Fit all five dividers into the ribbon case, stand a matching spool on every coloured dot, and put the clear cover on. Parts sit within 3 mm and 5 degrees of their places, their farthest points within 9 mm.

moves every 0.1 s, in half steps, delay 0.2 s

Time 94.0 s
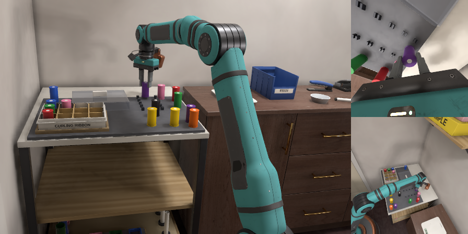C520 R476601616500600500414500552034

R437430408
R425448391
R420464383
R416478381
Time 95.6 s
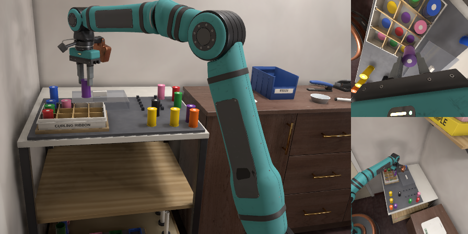C520 R426584549500600500414500551034

R452526426
R469532451
R484530472
R495520489
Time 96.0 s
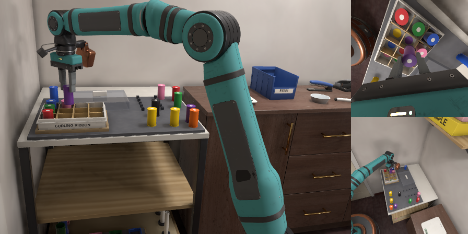C520 R413588532500600500414500552034

hold
hold
hold
hold
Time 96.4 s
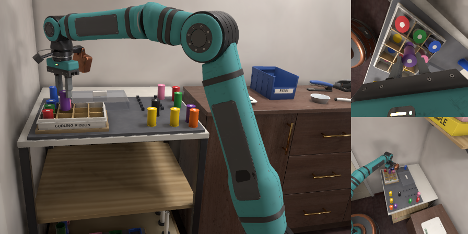C520 R412591530500600500414500551034

hold
R504496499
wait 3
R503508501
R503520501
R503536501
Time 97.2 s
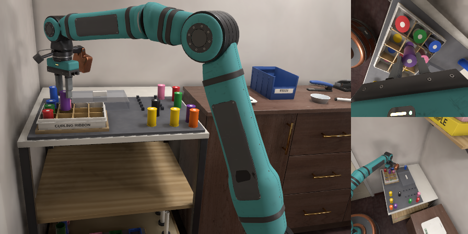C520 R412591530500600500414500551034

R502544499
R502546499
R502542499
R504534499
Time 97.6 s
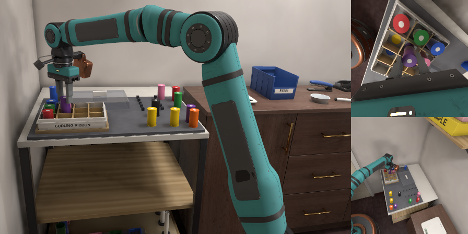C520 R412597530500600500414500551034

R503524501
hold
R502504499
hold
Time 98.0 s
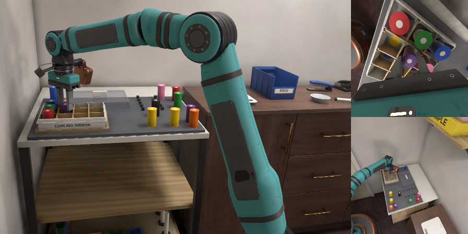C520 R412603530500600500414500551034

hold
hold
R502498499500500500516
hold
hold
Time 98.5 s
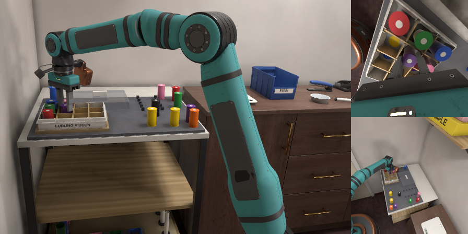C520 R412604530500600500414500551034

hold
R504486499
R504466499
R510444500
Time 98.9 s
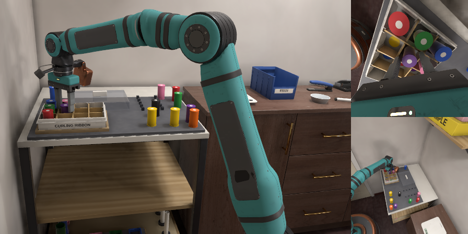C520 R412604530500600500414500551050

R526426502
R554428504
R591448508
R620472512
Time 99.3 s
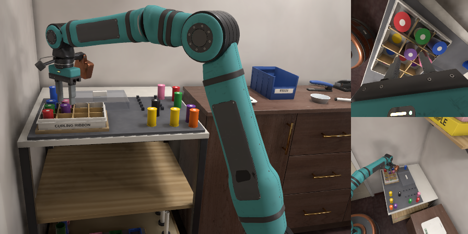C520 R414595530500600500414500551050

R636488514
R641496515
R642498512
R643500514
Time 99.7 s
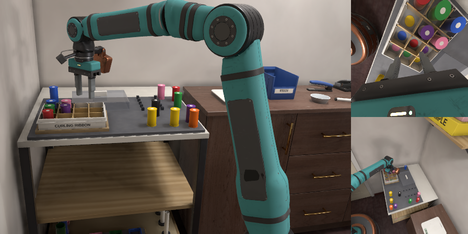C520 R430591531500600500414500552050

R643500514
R643500514
R643500514
R640500513
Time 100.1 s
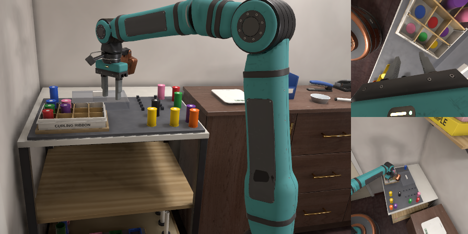C520 R456591534500600500414500551050

R632502512
R616508510
R596518509
R569524506
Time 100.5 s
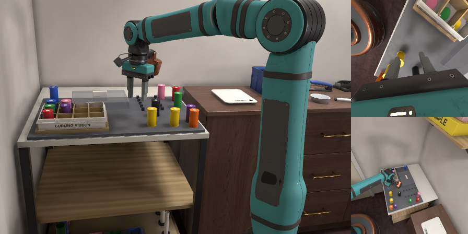C520 R478592535500600500414500552050

R544528504
R524522500
hold
hold
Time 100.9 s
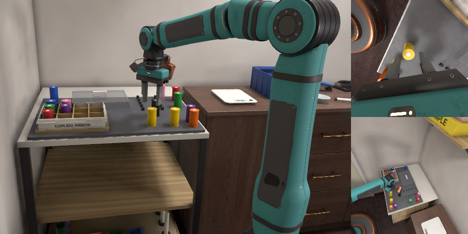C520 R490596536500600500414500552050

R502500499
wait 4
R499498498
hold
hold
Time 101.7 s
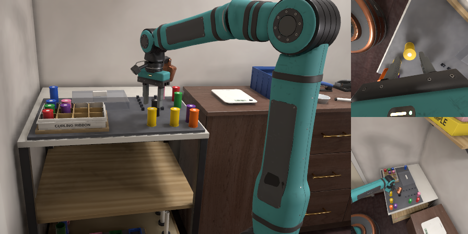C520 R490597536500600500414500551050

hold
hold
R501508497
R502518496
R501530497
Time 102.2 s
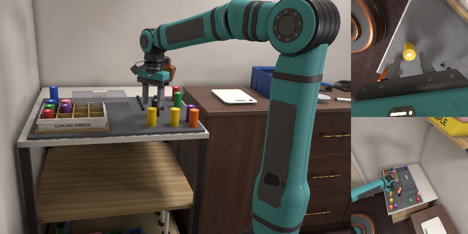C520 R490597536500600500414500551050

R501532497
R502528499
R502522499
hold
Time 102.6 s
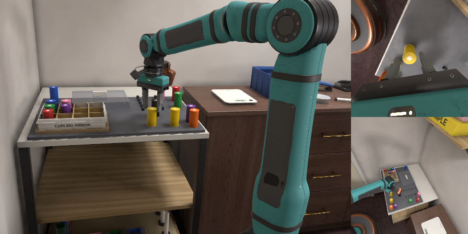C520 R490602536500600500414500551050

hold
hold
hold
R502498499500500500478
hold
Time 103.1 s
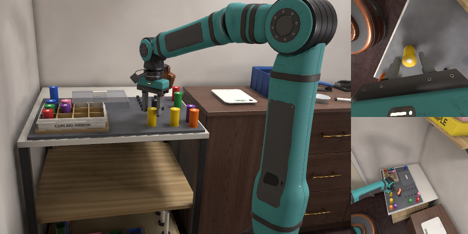C520 R490605536500600500414500551050

hold
hold
R501488497
R499468498
R489446495
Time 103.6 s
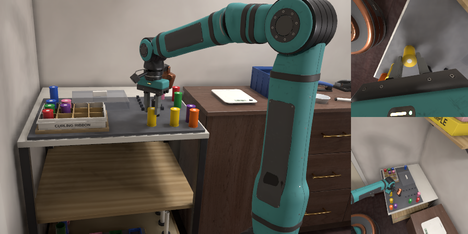C520 R490605536500600500414500551034

R472426490
R446422481
R417428474
R394442469
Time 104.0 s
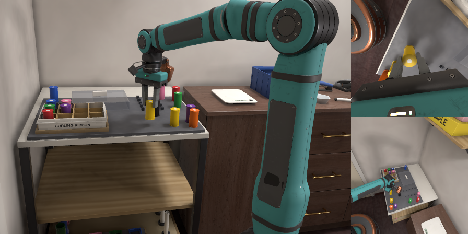C520 R487596535500600500414500551034

R379456464
R372470462
R369482461
R369490461
